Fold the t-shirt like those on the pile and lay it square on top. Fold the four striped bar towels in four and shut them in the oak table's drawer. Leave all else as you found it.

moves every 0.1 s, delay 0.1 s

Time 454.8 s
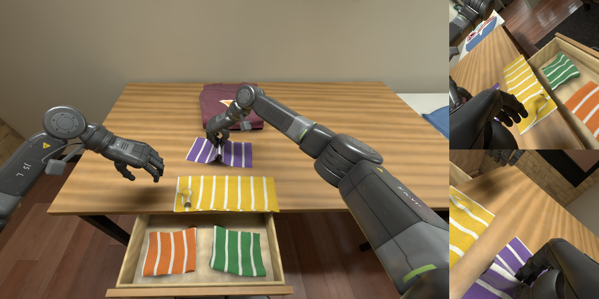C549 R498622365500600500400500502001t515535624i522551626m504552626r488548622l472549609e570573304 L446610319500600500400500500053t515488624i521419625m504419625r488418622l472417609e385589259 E500546

R501463498
R502463497e491477506
R503461495
R504459493
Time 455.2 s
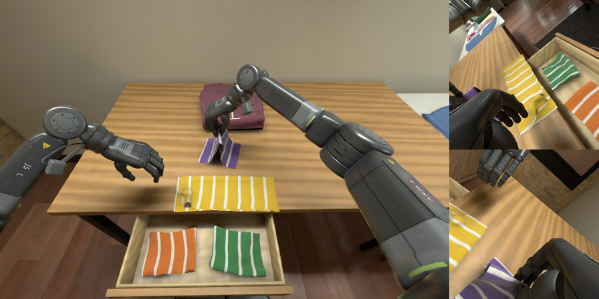C549 R498607365500600500400500502001t515535624i522551626m504552626r488548622l472549609e572566306 L446610319500600500400500500053t515488624i521419625m504419625r488418622l472417609e385589259 E500546

R506460489
R507466487500499500500
R509476484m501489494
R509486481
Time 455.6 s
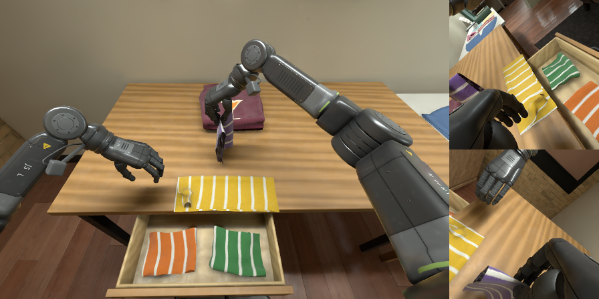C549 R500592362501600501400501501001t515535624i522551626m504552626r488548622l472549609e577560306 L446611319500600500400500500053t515488624i521419625m504419625r488418622l472417609e385589259 E500546

R511495477
R513499471499500499500e517501496
R514499465
R515499461500499499500
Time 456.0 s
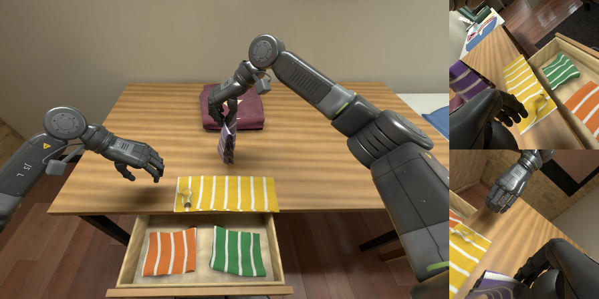C550 R504589352502600500400501501001t515535624i522551626m504552626r488548622l472549609e587561303 L446610319500600500400500500053t515488624i521419625m504419625r488418622l472417609e385589259 E500546

R516499459500499499500
R516500459
R515500461499500499500
R515501462
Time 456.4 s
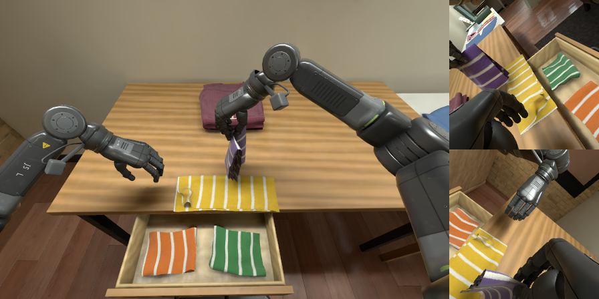C550 R510588337503600501400503500001t515535624i522551626m504552626r488548622l472549609e598563298 L446610319500600500400500500053t515488624i521419625m504419625r488418622l472417609e385589259 E500546

R515501463
R514501463e518500489
R514502464
R514503464
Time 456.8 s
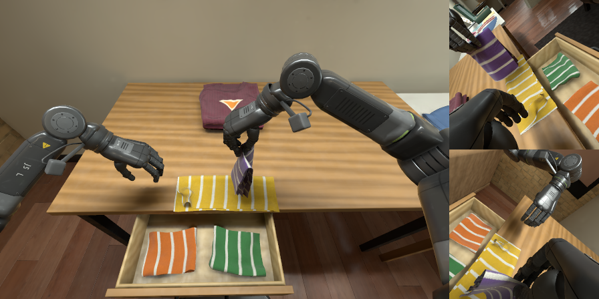C549 R515589322503600500400503500001t515535624i522551626m504552626r488548622l472549609e607563292 L446610319500600500400500500053t515488624i521419625m504419625r488418622l472417609e385589259 E500546

R514503463
R513503464
R512503465
R512505466
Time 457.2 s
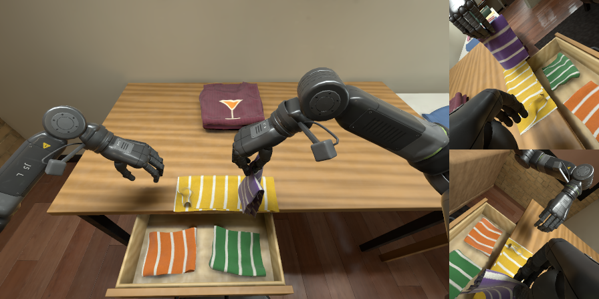C549 R521590308503600500400503500001t515535624i522551626m504552626r488548622l472549609e615564286 L446610319500600500400500500053t515488624i521419625m504419625r488418622l472417609e385589259 E500546

R512507467
R511512468
R509516470
R508519473
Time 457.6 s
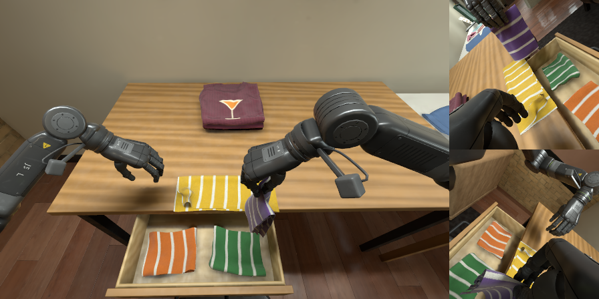C549 R525593296503600500400503500001t515535624i522551626m504552626r488548622l472549609e621566279 L446610319500600500400500500053t515488624i521419625m504419625r488418622l472417609e385589259 E500546

R507518478
R505515484
R503511489
R502506494
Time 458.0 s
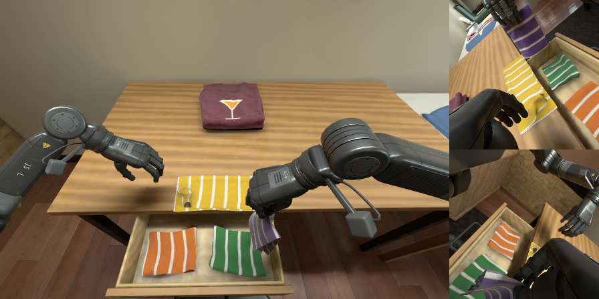C549 R527599288503600500400503500001t515535624i522551626m504552626r488548622l472549609e624568275 L446610319500600500400500500053t515488624i521419625m504419625r488418622l472417609e385589259 E500546

hold
hold
hold
hold
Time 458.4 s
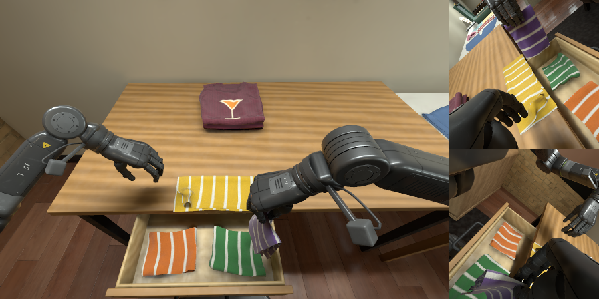C549 R527600287503600500400503500001t515535624i522551626m504552626r488548622l472549609e625569274 L446610319500600500400500500053t515488624i521419625m504419625r488418622l472417609e385589259 E500546

hold
hold
hold
hold
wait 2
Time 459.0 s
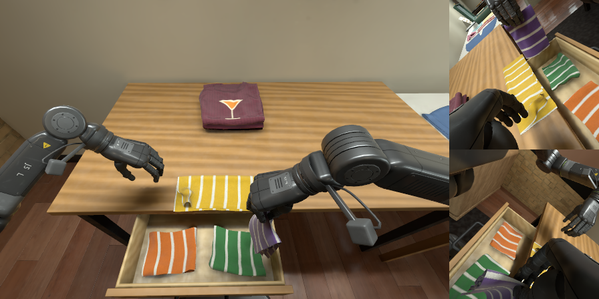C549 R527600287503600500400503500001t515535624i522551626m504552626r488548622l472549609e624569275 L446610319500600500400500500053t515488624i521419625m504419625r488418622l472417609e385589259 E500546

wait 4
R501506498
R501513496
R501520495
R502524494e500508496
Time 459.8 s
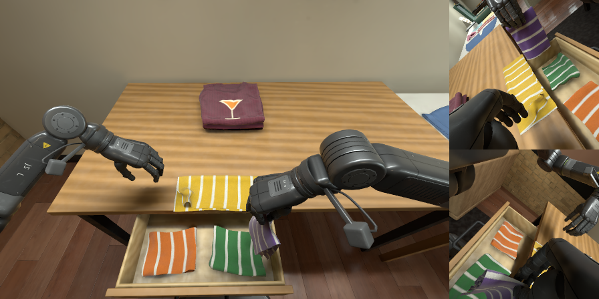C549 R527604287503600500400503500001t515535624i522551626m504552626r488548622l472549609e625571273 L446610319500600500400500500053t515488624i521419625m504419625r488418622l472417609e385589259 E500546

R502524495501500500500
R502522495
R501517495
R502512496
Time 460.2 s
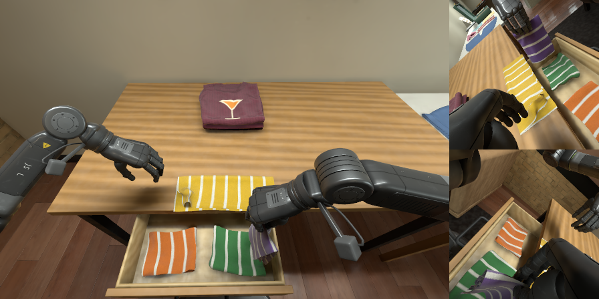C549 R527612285503600500400503500001t515535624i522551626m504552626r488548622l472549609e626573270 L446610319500600500400500500053t515488624i521419625m504419625r488418622l472417609e385589259 E500546

R508510498
R515510499
R521513499
R522516498
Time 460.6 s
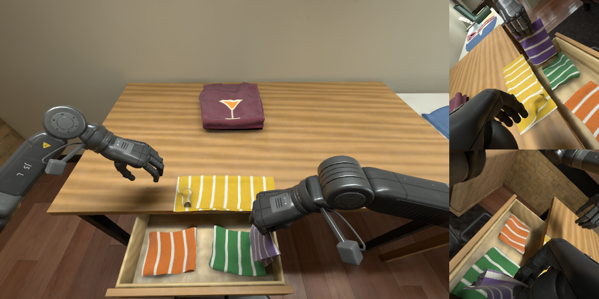C549 R532616285503600501400503500001t515535624i522551626m504552626r488548622l472549609e630573264 L446610319500600500400500500053t515488624i521419625m504419625r488418622l472417609e385589259 E500546

R517518498
R511519499
R502519499500500499500
R495519499500500498500
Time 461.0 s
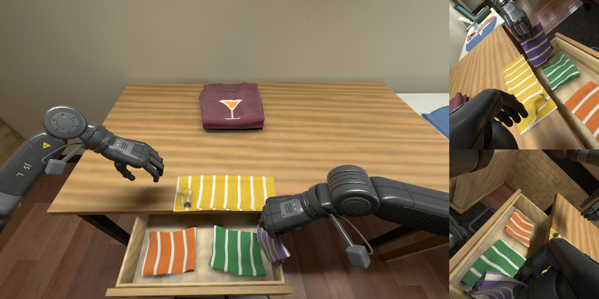C549 R537623285503600500400503500001t515535624i522551626m504552626r488548622l472549609e632573259 L446610319500600500400500500053t515488624i521419625m504419625r488418622l472417609e385589259 E500546

R487520499500500497500
R482520499500500496500
R480519498500500496500
R480518498500500495500
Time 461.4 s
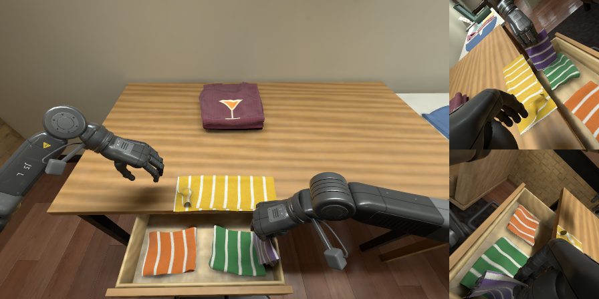C549 R530631285508600500400508500001t515535624i522551626m504552626r488548622l472549609e626581266 L446610319500600500400500500053t515488624i521419625m504419625r488418622l472417609e385589259 E500546

R481517498501500495500
R481516499501500495500m501489495
R481517499500500495500
R481517498500500495500
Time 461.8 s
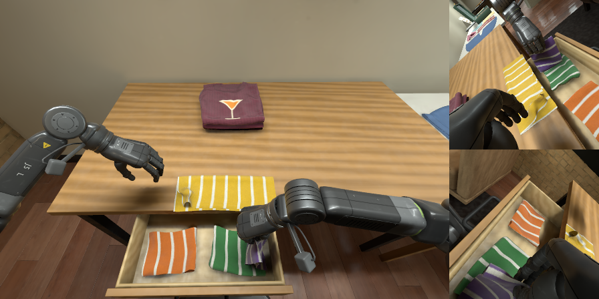C549 R523637285516599500401516500001t515536624i522551626m503552626r488547622l472549609e616588274 L446610319500600500400500500053t515488624i521419625m504419625r488418622l472417609e385589259 E500546

R482518498500500495500t504532485
R482518499501500495500
R483519499500500495500e474509516
R483519498500500495500
